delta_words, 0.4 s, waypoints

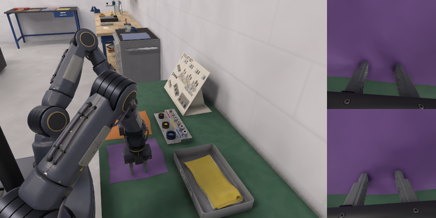R -108 720 698, 0 100 0, 96 0 27, 44. L -158 721 881, 0 100 0, -97 0 -26, 44. Base. Camera 1596, 0 51 86, 100 0 0

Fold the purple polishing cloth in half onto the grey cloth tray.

R left 1 down 5 near 1 L down 4
